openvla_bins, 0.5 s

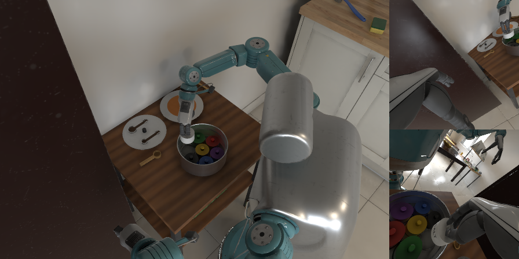R -30 4 1217, -1 61 79, -26 76 -59, 6, tips 15 35 124, 24 56 126, 7 56 125. L -130 293 756, 0 61 79, 75 52 -40, 96, tips 15 12 123, 21 -106 124, 4 -106 125. Base. Camera 1116, 0 -61 -79

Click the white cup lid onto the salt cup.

128 160 168 124 129 127 0 128 128 128 128 128 128 128 128 128 128 128 128 128 128 128 255 128 128 128 128 128 128 128 128 128 128 128 128
